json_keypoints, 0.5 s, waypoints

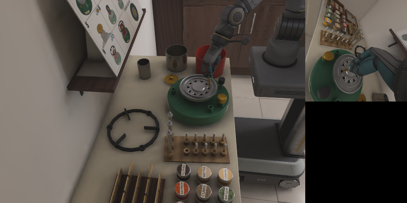R 380 270 173, 0 0 -100, 64 77 0, 0, tips 13 31 104, 20 42 105, 6 45 105. Base. Camera 427 1001 775, 17 -68 -71, -98 -16 -9
{"arm": {"points": [379.2, 269.4, 292.9, 373.3, 261.9, 172.9, 386.2, 277.4, 172.9], "thumb": [12.9, 30.7, 104.3], "index": [20.2, 41.6, 105.1], "middle": [5.7, 45.4, 105.5]}, "base": [0.0, 0.0, 0.000]}

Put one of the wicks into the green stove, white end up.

{"arm": {"points": [379.6, 270.8, 264.5, 373.7, 263.3, 144.5, 386.5, 278.7, 144.6], "thumb": [12.8, 33.6, 103.5], "index": [19.9, 41.2, 104.4], "middle": [5.5, 42.9, 104.4]}}
